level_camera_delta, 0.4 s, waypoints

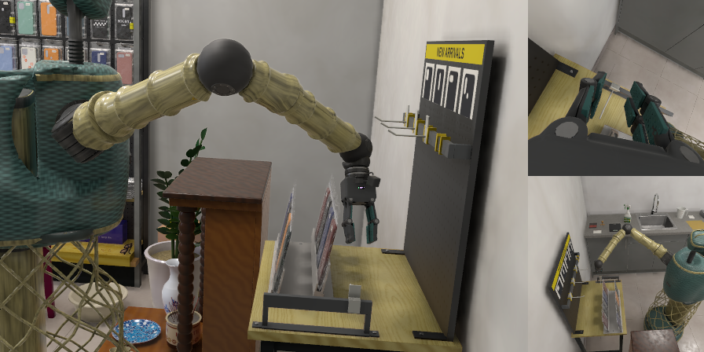R 268 464 1368, 6 88 -48, -99 0 -12, 43. Base. Camera 717, 1 23 97, 100 -5 0

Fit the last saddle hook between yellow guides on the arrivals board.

R492635495500521500500 B500500500
